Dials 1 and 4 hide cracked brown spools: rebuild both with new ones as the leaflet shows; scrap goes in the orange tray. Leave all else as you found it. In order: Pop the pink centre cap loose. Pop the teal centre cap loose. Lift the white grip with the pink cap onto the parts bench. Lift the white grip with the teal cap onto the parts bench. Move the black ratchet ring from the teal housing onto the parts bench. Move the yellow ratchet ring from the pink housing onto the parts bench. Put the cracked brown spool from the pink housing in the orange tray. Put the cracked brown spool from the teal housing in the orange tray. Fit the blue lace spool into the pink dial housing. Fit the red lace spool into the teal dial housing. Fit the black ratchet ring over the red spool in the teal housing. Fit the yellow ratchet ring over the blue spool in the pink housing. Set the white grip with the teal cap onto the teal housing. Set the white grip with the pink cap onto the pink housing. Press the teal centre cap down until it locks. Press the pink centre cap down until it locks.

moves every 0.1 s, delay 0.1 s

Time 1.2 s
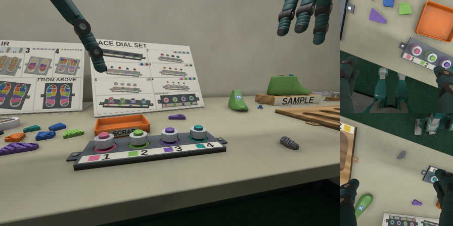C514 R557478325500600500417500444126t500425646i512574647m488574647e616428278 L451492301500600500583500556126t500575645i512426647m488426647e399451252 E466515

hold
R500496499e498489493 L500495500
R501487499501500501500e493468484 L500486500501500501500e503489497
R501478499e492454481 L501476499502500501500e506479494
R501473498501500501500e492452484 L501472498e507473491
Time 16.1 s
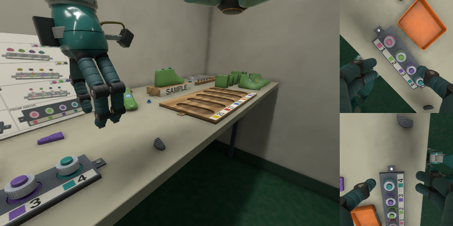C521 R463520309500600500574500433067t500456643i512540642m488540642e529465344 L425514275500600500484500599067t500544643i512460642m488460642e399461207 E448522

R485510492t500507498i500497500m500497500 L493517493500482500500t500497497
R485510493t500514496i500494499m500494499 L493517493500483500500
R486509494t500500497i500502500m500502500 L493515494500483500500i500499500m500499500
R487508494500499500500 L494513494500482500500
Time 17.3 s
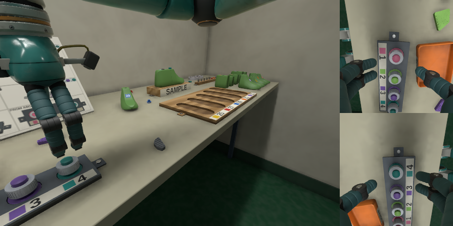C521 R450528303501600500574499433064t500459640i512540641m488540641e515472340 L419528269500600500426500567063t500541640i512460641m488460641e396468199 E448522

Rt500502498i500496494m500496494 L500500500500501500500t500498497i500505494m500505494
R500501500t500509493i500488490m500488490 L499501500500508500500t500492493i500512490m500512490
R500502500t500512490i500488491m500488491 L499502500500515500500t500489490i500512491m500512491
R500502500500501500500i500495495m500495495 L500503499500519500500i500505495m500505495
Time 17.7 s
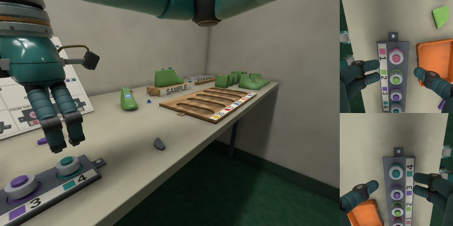C521 R450528303500600500574500433050t500465635i512532634m488532634e515472340 L419528269500600500432500573049t500535636i512469634m488469634e396469199 E448522

R500502499t500505496i500499498m500499498 L500503499500519500500t500495495i500501498m500501498
R499503499t500503499i500498499m500498499 L499504499500519500500t500497499i500502500m500502500
R499503500t500498505i500496499m500496499 L499504499500519500500t500502505i500504499m500504499
R500503500t500492505i500498500m500498500 L499503499500519500500t500507505i500502500m500502500
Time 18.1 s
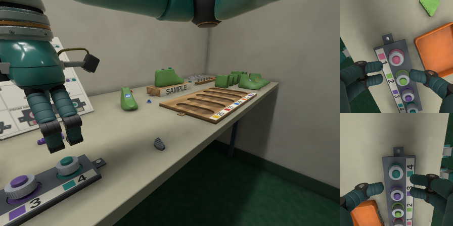C521 R450530302500600500574500432038t500472629i512528630m488528630e515472340 L419530269500600500456500590038t500528629i512473631m488473631e396469199 E448522

R500502499500501501500t500501499 L499502500500519500500t500499499
R500502499 L500502500500519500500
R500502500 L500502499501518500500
L500502499501511500500
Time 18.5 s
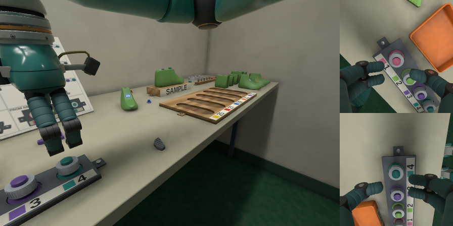C521 R450531302500600500573500432037t500472630i512526630m488526630e515473340 L419531269500600500484500599037t500528630i512474631m488474631e396470199 E448522

hold
hold
R500504500t500504500i500496500m500496500 L500503501t500496500i500504500m500504500
R500508500t500505500i500495500m500495500 L500507501t500495500i500505500m500505500
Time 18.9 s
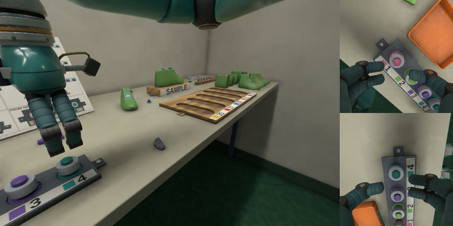C521 R450531302500600500573500432036t500473630i512526630m488526630e515473340 L419531269500600500490500599036t500528630i512474631m488474631e396470198 E448522

R500510500i500495500m500495500 L500511500i500505500m500505500
R500510500t500503500i500495500m500495500 L500511500t500497500i500505500m500505500
R500510500t500502500i500495500m500495500 L500510500t500498500i500504500m500504500
R500509501t500502500 L500508501t500497500i500503500m500503500
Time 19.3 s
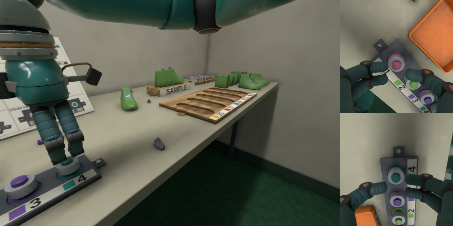C521 R450535302500600500573500432025t500478630i512520630m488520630e515475340 L419536269500600500489500599025t500523630i512480631m488480631e396472198 E448522

R500509501t500503500i500498500m500498500 L500508501t500497500
R500509500t500500499 L500509500t500500499
R500507500t500503498i500497499m500497499 L500508499t500497498i500504499m500504499
R500505500t500501499i500499500m500499500 L500506500t500499499i500501500m500501500
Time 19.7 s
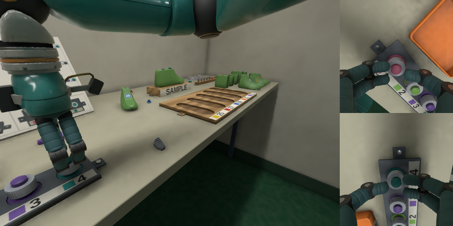C521 R450539302500600500573500432021t500480629i512517630m488517630e515478339 L419539269500600500489500599021t500520629i512482630m488482630e396474198 E448522

R500504500t500503499i500498499m500498499 L500504500t500497499i500502499m500502499
R500504500500500499500t500501501i500501501m500501501 L500503500t500499501i500499501m500499501
L500502500
hold
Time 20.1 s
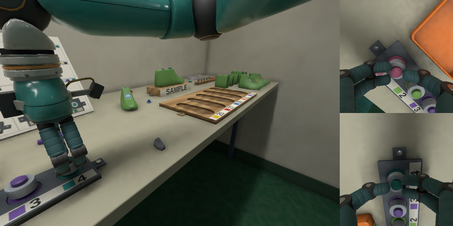C521 R450541303500600500573500432017t500482629i512516630m488516630e515479339 L419541269500600500489500599017t500518629i512484630m488484630e396475198 E448522

Ri500501500m500501500 Li500499500m500499500
hold
Li500498500
Lm500499500
R499500499t500504500i500496500m500496500 L501499500t500496500i500504500m500504500
Rt500505500i500495500m500495500 Lt500495500
R500500500t500505500i500495500m500495500 Li500505500m500505500
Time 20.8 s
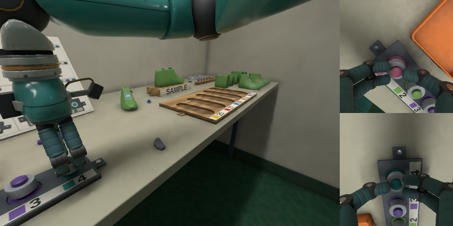C521 R449541302500600500573500432015t500484629i512515631m488515631e515479339 L419541269500600500489500599015t500516630i512484630m488485630e396476199 E448522

Rt500499500i500495500m500495500 Lt500501500i500505500m500505500
Ri500498500m500495500 Li500505500m500505500
Ri500500499m500495500 Li500499500m500505500
Rm500495500 Lt500497498i500501499m500501499
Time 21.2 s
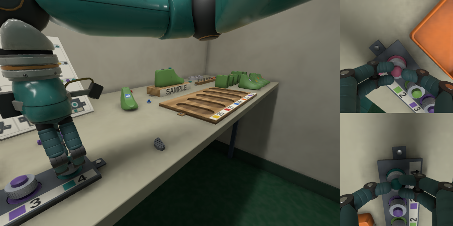C521 R449541302501600500573500432010t500483630i512512631m488510631e515479339 L419541269500600500489500599010t500517630i512489631m488490631e396475199 E448522

Rt500501500i500499500m500499500 Lt500492496i500504497m500503497
Rt500505498i500497499m500498498 Lt500492496i500506497m500504497
Lt500494497i500505497
Ri500496499m500497498 Lt500493497i500506497m500505497
Lt500492496i500507496m500506496
Rt500504498i500495498m500496498
R500499500t500505498 L499499500t500491496i500509496m500507496
R500497500m500495497 L499498500
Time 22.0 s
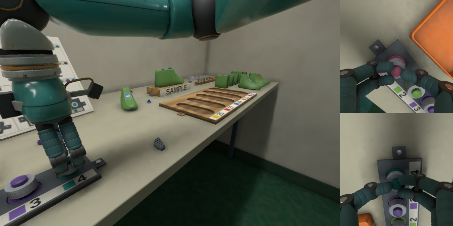C521 R449541302501600500573500432009t500484629i512512631m488509631e515479339 L419541269500600500489500599009t500515629i512488630m488490631e396475199 E448522

R500496501t500506497i500494497m500494497 L499496500
R500495501t500507497i500493497 L499495500t500490495i500510495m500509495
R500497500i500492496m500494496 L500495500t500489493i500511493m500510494
R500498500t500508496m500493496 L500498500t500492495i500509495m500507496
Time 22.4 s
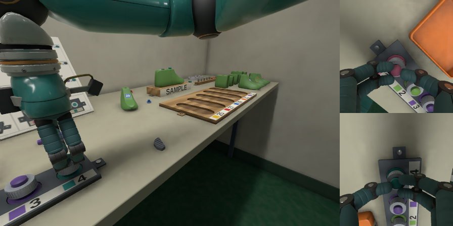C521 R449539302500600500573500432008t500485630i512512631m488508631e515478339 L419539269500600500489500599008t500514630i512488631m488490631e396475199 E448522

R500498500 L500499500
Rt500509495i500491495
hold
Rm500492495
Rt500510494i500490494m500491495 Lt500491495i500510494m500508495
R500502500t500511494 L500502500t500490494
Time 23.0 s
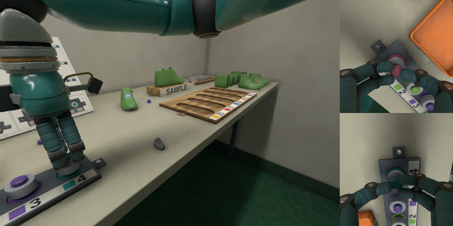C521 R450539302500600500573500432008t500485630i512512631m488508631e515478339 L419539269500600500489500599008t500514630i512488631m488490631e396474198 E448522

R500503500i500489493m500491494 L500503500
R500504499 L501504500i500511493m500509495
R500504499t500509495i500492495m500493496 L500503500t500492496i500508495m500507496
Rt500503499i500497499m500497499 L500502500t500497499i500503499m500502499
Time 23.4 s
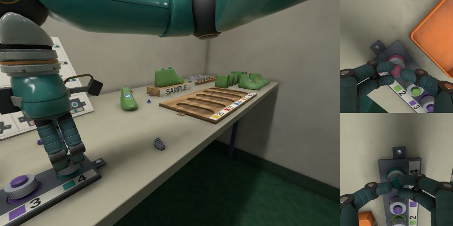C521 R449540302500600500573500432008t500485630i512511631m488508631e515478339 L419540269500600500489500599008t500514630i512488631m488490631e396475199 E448522

Rt500499500i500501500m500501500 Lt500501500i500499500m500499500
Rt500498500i500502500m500502500 Lt500502500i500498500m500498500
Rt500496500i500504500m500504500 Lt500504500i500496500m500496500
Rt500495500i500505500m500505500 Lt500505500i500495500m500495500
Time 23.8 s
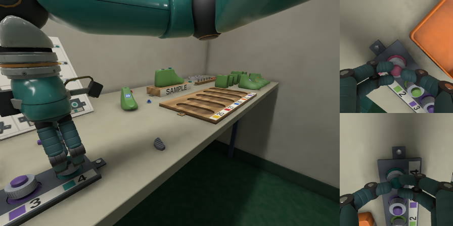C521 R449540302500600500573500432009t500484630i512512631m488509631e515478339 L419540269500600500489500599010t500515630i512487631m488489631e396475199 E448522

Rt500489500i500512500m500515500 Lt500511500i500488500m500487500
Rt500488500i500513499m500516499 Lt500512501i500487500m500485500
Rt500492500m500513499
Li500495499
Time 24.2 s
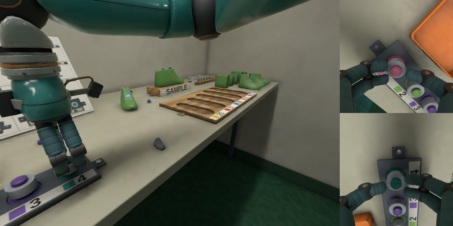C521 R450540302500600500573500432031t500474630i512523631m488521631e515478339 L419540269500600500489500599031t500525630i512477631m488478631e396475199 E448522

Rt500499501 Lt500501500
R500504500t500501500 L500504500t500500499
R500507500t500501499 L500507500
R500508500 L500508500
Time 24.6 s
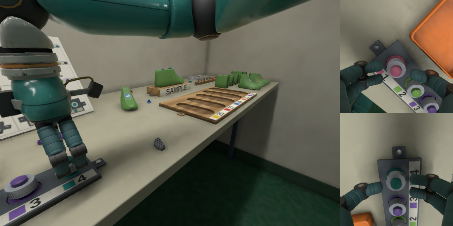C521 R449541302500600500573500432040t500470630i512528631m488528630e515479339 L419541269500600500489500599040t500530630i512472631m488472631e396475199 E448522

R500506500 L500506500
R500504500 L500505500
R500503500e500498501 L500503500
hold
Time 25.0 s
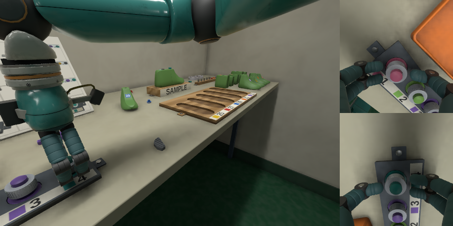C521 R450544302501600500573500432039t500471629i512528631m488528630e515480339 L419544269500600500489500599040t500530630i512472631m488472631e397477199 E448522

hold
L500500500
Rt500504500i500496500m500496500 Lt500495500i500504500m500505500
Rt500505500i500495500m500495500 Lt500494500i500505500
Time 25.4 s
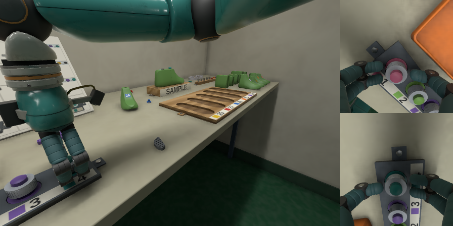C521 R450544302500600500573500432039t500471629i512528631m488528630e515479339 L419544269500600500489500599040t500530630i512472631m488472631e396477199 E448522

Ri500495500m500495500 Li500505500m500505500
Ri500495500m500495500 Li500505500m500505500
R500500500t500497500i500495500m500495500 Lt500503500i500505500m500505500
Ri500495500m500495500 Li500505500m500505500
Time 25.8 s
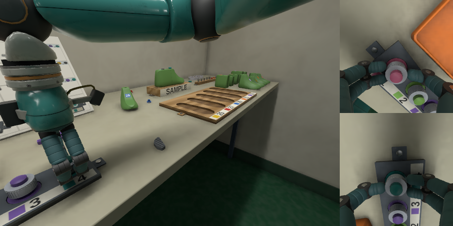C521 R449544302500600500573500432030t500475629i512522630m488522630e515479339 L419544269500600500489500599030t500524630i512478630m488477631e396477199 E448522

Ri500495500m500495500 Li500505500m500505500
Ri500501500m500495500 Li500499500m500505500
Ri500501500m500495500 Lt500495499i500502499m500502499
Rt500505499i500498499m500498499 Lt500489496i500506497m500506496
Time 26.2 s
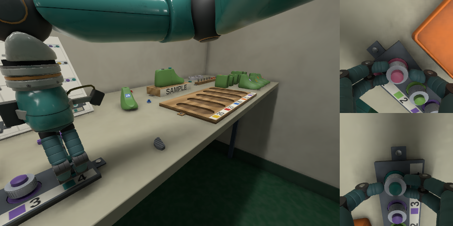C521 R450544302501600500573500432029t500472629i512519631m488517631e514479339 L419544269500600500489500599029t500527630i512481631m488482631e396477199 E448522

Rt500511497i500492497m500494497 Lt500484493i500511495m500511494
Rt500516494i500488495m500490494 Lt500489495i500510496m500510495
Rt500515493i500487494m500487493 Lt500491496i500509496m500509495
Rt500515492i500485493m500486492
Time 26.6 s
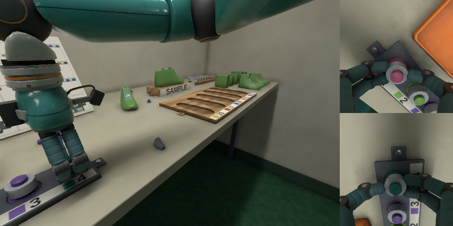C521 R450544302501600500573500432024t500476629i512519631m488517631e514479339 L419544269500600500489500599024t500523629i512481630m488482631e396477199 E448522

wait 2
R500499501 L500498500
R500498501 L500497500
R500496501 L500496501t500490495i500510495m500510494
R500495501 L500494501t500489494i500511494m500511494
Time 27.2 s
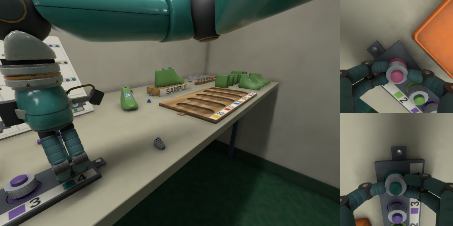C521 R450544302501600500573499432024t500477629i512519631m488517631e514479339 L419544269500600500489500599024t500523629i512481631m488482631e397477199 E448522

R500492501 L500492501t500487493i500512493m500512493
R500493500t500513494i500486493m500487493 L500493499i500513493m500513493
R500493500t500510495i500488494m500489494 L500493499499500500500t500490496i500510495m500510495
R500491500 L500491500t500492496i500509495m500509495
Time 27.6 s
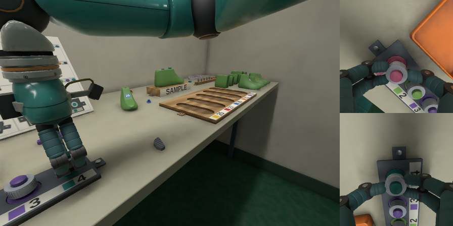C521 R449541302501600500573500432024t500477629i512519631m488517631e514478339 L419541269500600500489500599024t500523628i512481631m488482631e396476198 E448522

R500494500
Rm500490495
hold
L500500500
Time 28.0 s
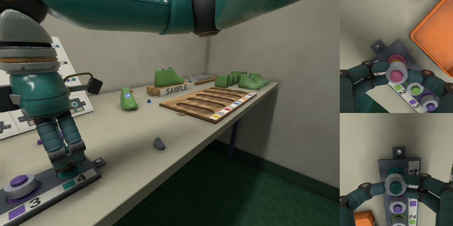C521 R449539302500600500573500432024t500477629i512518631m488517631e515477339 L419539269500600500489500599024t500523628i512482630m488482631e396474199 E448522

R501499501 L498500498
R509499508 L489500492
R519500516 L479500485
R527500522 L471500479
R530501526 L466500476
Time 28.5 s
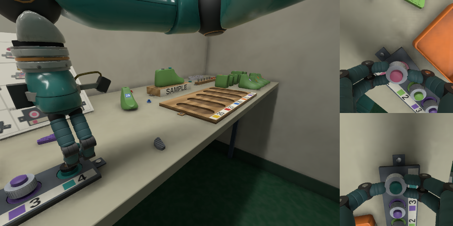C521 R453539306500600500573500432024t500477629i512518631m488517631e520476341 L414539265500600500489500599024t500523628i512482630m488482631e395474194 E448522

R529505526 L466504476
R525511522 L471509479
R515515513 L482515488e498502487
R505517505 L493518495
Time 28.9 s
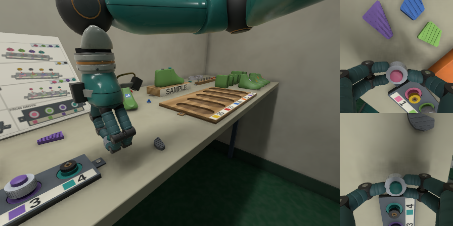C521 R466541317500600500573500432024t500477629i512518631m488517631e535475345 L401541255500600500489500599024t500523628i512482630m488482631e392474182 E448522

R501514501 L499515499
R500508500 L500509500
R500504500 L500504500
hold
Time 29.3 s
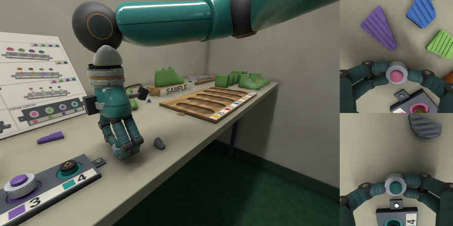C521 R467547318500600500573500432024t500477629i512518631m488517631e536477345 L399547254500600500489500599024t500523628i512482630m488482631e392476181 E448522

hold
hold
Rt500505498i500494497m500495498 Lt500496499i500505498m500505498
Rt500501500i500499500m500499500 Lt500499500i500501500m500501500
Rt500498500i500502500m500502500 Lt500502500i500498500m500498500
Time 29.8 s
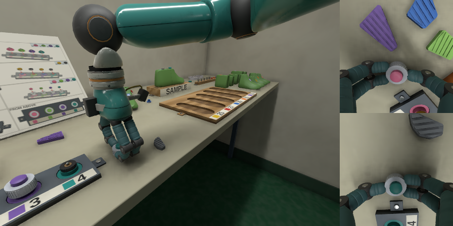C521 R467547318500600500573500432024t500477629i512519631m488517631e536477345 L399547254500600500489500599024t500523629i512482630m488482631e392476182 E448522

Rt500497500i500503500m500503500 Lt500503500i500497500m500497500
Rt500496500i500504500m500504500 Lt500504500i500496500m500496500
Rt500494500i500508499m500509499 Lt500505500i500493500m500492500
Rt500498500i500506499 Lt500502501
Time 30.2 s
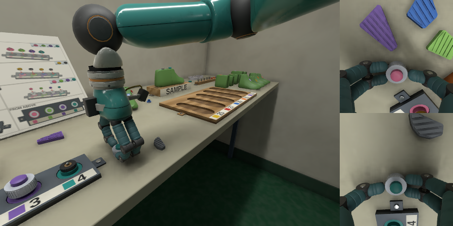C521 R467547318500600500573500432031t500473629i512522632m488520631e536477345 L399547254500600500489500599032t500527629i512478631m488479631e392476182 E448522

hold
hold
Lm500500499
R500493500 L500492500
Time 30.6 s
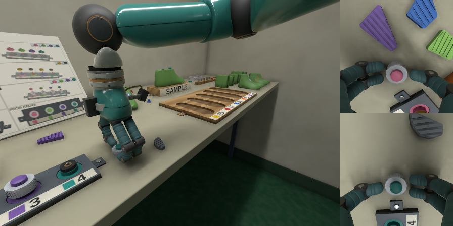C521 R467547318500600500573500432039t500471629i512527631m488527631e536477345 L399547254500600500489500599038t500529630i512473631m488473631e392476182 E448522

R500480500 L500479500
R495472496t500503500i500499500m500499500 L506471505t500498500i500501500m500501500
R486472488t500507499i500496499m500496499 L517472512t500493498i500505499m500504499
R476480479t500502500i500499500m500499500e471493496 L528481520t500498500i500501500m500501500
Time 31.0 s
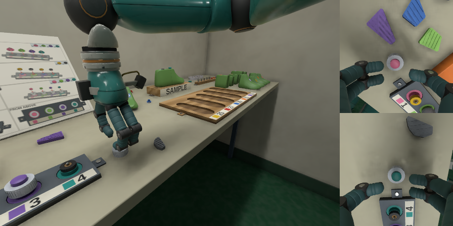C521 R465538317500600500573500432037t500473629i512527631m488527630e535474345 L401538256500600500489500599037t500527630i512474631m488474630e392472182 E448522

R468490474t500505499i500496499m500497499 L534490526t500494497i500505498m500505498
R468497473500501500500t500508497i500493498m500494498 L535497526t500500501i500501501m500502501
R473500476t500510496i500492497m500492497 L531500522t500499499i500503499m500503499
R482500484t500497501i500499500m500500501 L522500515t500502501i500500501m500500501
